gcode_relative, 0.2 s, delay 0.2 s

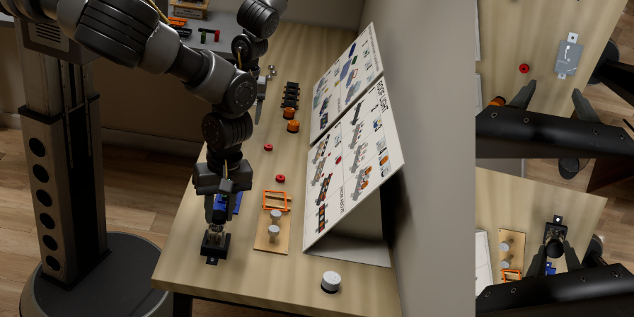R 536 -252 94, 0 0 -100, -73 -68 0, 32. L 390 159 92, 1 0 -100, -93 -37 -1, 70. Base. Camera 886 -1008 773, -33 77 -54, 89 44 9

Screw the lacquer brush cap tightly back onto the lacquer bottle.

T1 G91 G1 X-0.3 Y0.2 Z1.1 A0.0 B0.0 C-10.5 S23.5
